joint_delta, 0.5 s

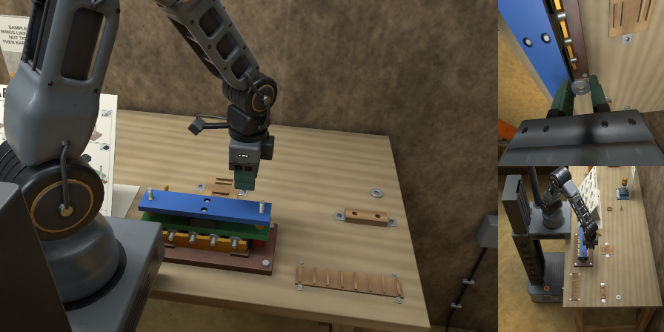R joints 43 16 129 1 34 47, 314 -233 994, 1 0 -100, 100 -1 1, 29. Torso joints 584. Base. Camera -349 -308 1522, 80 9 -60, 13 -99 3

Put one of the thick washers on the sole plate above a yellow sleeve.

R604490507494505401491 B500500500
